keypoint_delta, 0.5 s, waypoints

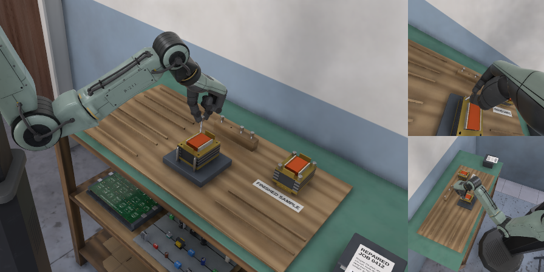R 47 596 905, 0 100 0, 83 0 56, 0, tips 20 45 148, 21 70 150, 8 54 76, -13 52 67. Base. Camera 744, 5 59 80, 100 -9 0

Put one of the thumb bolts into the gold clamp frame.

R500513500t502519493i503481493m500499500r500500500
